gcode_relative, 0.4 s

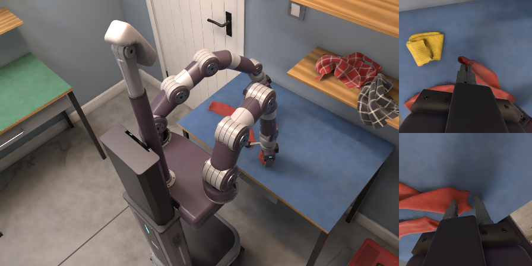R 396 -161 775, 8 2 -100, -66 -75 -7, 41. L 636 34 899, 35 -14 -93, -35 -94 1, 3. Base. Camera -384 -659 2066, 41 51 -76, 70 -71 -9

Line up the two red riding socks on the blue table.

T1 G91 G1 X4.0 Y4.1 Z-1.6 A0.0 B0.0 C0.0 S27.1
T2 G91 G1 X0.0 Y0.0 Z0.0 A0.0 B0.0 C0.0 S0.4
